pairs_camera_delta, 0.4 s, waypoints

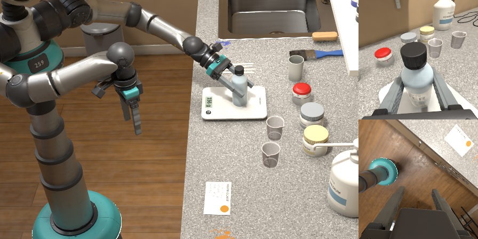R -131 10 1668, 8 76 65, 48 54 -69, 61. L 220 -101 1989, 75 64 -15, -60 57 -57, 49. Camera 1333, -8 -75 -66

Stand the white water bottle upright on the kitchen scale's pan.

R: position x=+0 y=+0 z=-1 | L: position x=+0 y=+3 z=+3 rotation rx=+0.2 ry=-0.1 rz=+0.1 grip=+21
